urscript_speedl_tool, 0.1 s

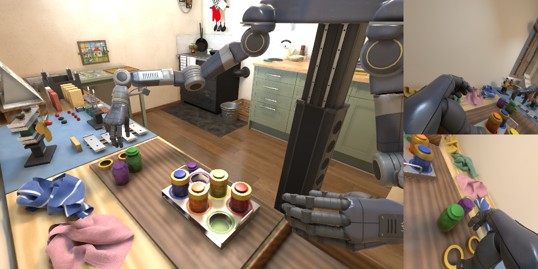R -310 407 728, 0 100 -2, -9 -2 -100, 68, tips 15 5 124, 24 88 126, 6 88 125, -10 40 61, -22 39 57. L 188 286 289, -59 38 71, 80 31 50, 76, tips 15 -1 124, 21 -92 125, 4 -93 125, -12 -92 121, -27 -94 107. Base. Camera 524, 0 47 88, 100 0 0

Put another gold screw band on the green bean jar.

speedl(in_tool([-0.035, -0.036, 0.158, -0.02, -0.03, 0.18]), a=5) # right
rq_move(72) # right
set_thumb([0.000, 0.000, 0.000]) # right
set_index([0.000, 0.000, 0.000]) # right
set_middle([0.000, 0.000, 0.000]) # right
set_ring([0.000, 0.000, 0.000]) # right
set_little([0.000, 0.000, 0.000]) # right
speedl(in_tool([0.000, 0.000, 0.000, 0.00, 0.00, 0.00]), a=5) # left
rq_move(53) # left
set_thumb([0.000, 0.000, 0.000]) # left
set_index([0.000, 0.000, 0.000]) # left
set_middle([0.000, 0.000, 0.000]) # left
set_ring([0.000, 0.000, 0.000]) # left
set_little([0.000, 0.000, 0.000]) # left
set_base([0.000, 0.000, 0.00])
